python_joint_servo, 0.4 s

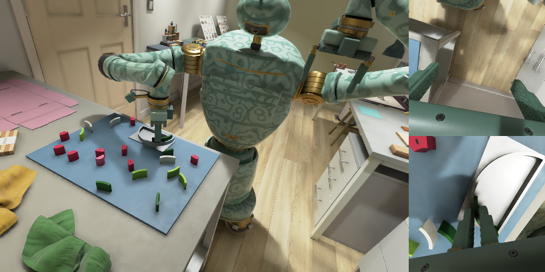R joints 97 53 -71 127 -136 126 87, 464 -213 807, 0 0 -100, -86 -51 0, 10. L joints 151 53 -72 121 -104 154 -161, 344 226 1077, 0 0 -100, 0 100 0, 110. Torso joints 126. Base. Camera 977 78 1218, -81 -21 -55, -34 93 15
right.servo_j([1.690, 0.923, -1.242, 2.215, -2.381, 2.203, 1.517])
right.gripper.move(0.010)
left.servo_j([2.629, 0.928, -1.262, 2.111, -1.813, 2.682, -2.807])
left.gripper.move(0.110)
torso.move(0.126)
base.move(0.000, 0.000, 0.000)

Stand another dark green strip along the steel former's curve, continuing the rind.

right.servo_j([1.768, 0.876, -1.222, 2.153, -2.362, 2.285, 1.561])
right.gripper.move(0.018)
left.servo_j([2.629, 0.928, -1.263, 2.111, -1.814, 2.681, -2.809])
